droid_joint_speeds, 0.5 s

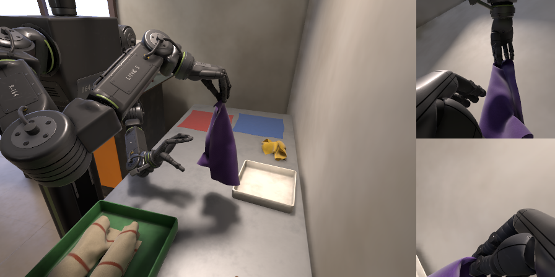R joints 65 36 -60 127 30 -77 54, 515 -26 1189, 40 18 -90, 81 38 44, 0, tips 14 32 106, 18 42 105, 5 40 106, -11 39 102, -23 39 92. L joints -3 7 -56 87 -130 -71 142, 406 -26 991, 98 -21 -2, -9 -33 -94, 81, tips 12 10 103, 18 -88 105, 3 -90 105, -10 -90 102, -23 -88 86. Torso joints 831. Base. Camera 627 -608 1383, -21 85 -48, 97 26 3

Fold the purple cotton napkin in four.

[0.25, -0.04, -0.16, -0.08, 0.09, 0.01, 0.13, 1.00, 0.000, 0.000, 0.000, 0.000, 0.000, 0.000, 0.000, 0.000, 0.000, 0.000, 0.000, 0.000, 0.000, 0.000, 0.000, 0.05, 0.06, 0.01, 0.03, -0.05, -0.02, 0.03, 0.00, 0.000, 0.000, 0.000, 0.000, 0.000, 0.000, 0.000, 0.000, 0.000, 0.000, 0.000, 0.000, 0.000, 0.000, 0.000, 0.000, 0.000, 0.000, 0.000]
